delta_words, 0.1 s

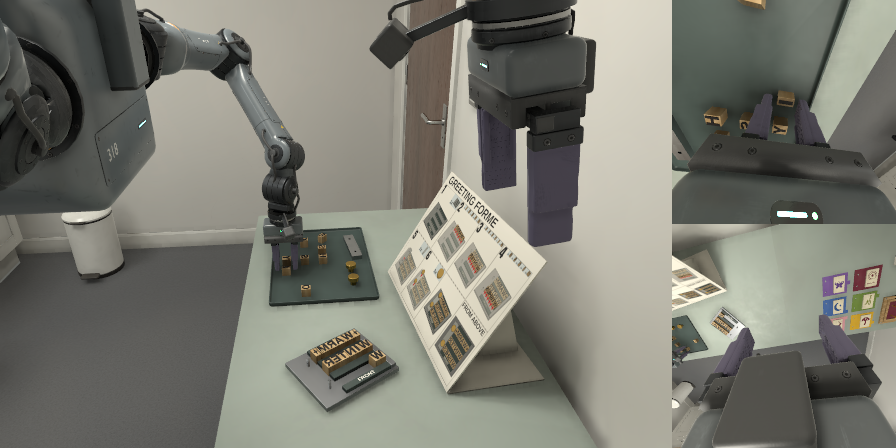R 143 165 365, 15 99 0, 5 -1 -100, 94. L -143 666 1099, 0 100 0, -100 0 -7, 34. Base. Camera 697, -1 45 89, 100 2 0

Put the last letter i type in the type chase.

R right 0 L right 1 down 3 tipaway 0 close 19 B500500500
